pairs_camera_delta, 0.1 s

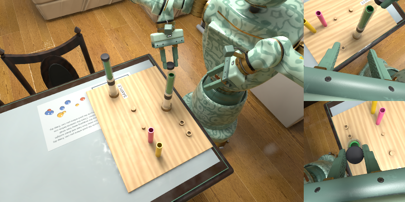R 70 -139 752, 16 91 39, -95 24 -17, 33. L 202 -73 692, -59 28 76, 31 -79 53, 56. Base. Camera 1568, 2 -54 -84

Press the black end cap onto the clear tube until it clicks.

R: position x=+6 y=+18 z=-5 rotation rx=-0.1 ry=+0.0 rz=+0.1 grip=-13 | L: position x=+0 y=+0 z=+0 | base forward=+0 left=+0 turn_left=+0.0
